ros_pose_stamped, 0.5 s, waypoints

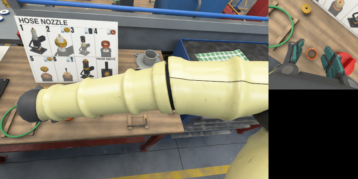R 679 -102 65, 39 8 -92, 21 -98 0, 65. Camera 402 -285 599, 50 -22 -84, -24 -96 11
pose: {position: {x: 0.6787, y: -0.1016, z: 0.0647}, orientation: {x: -0.974, y: -0.102, z: -0.201, w: 0.019}}
gripper: {position: 0.0655}

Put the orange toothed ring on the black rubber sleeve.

pose: {position: {x: 0.6789, y: -0.1059, z: 0.0341}, orientation: {x: -0.974, y: -0.102, z: -0.202, w: 0.015}}
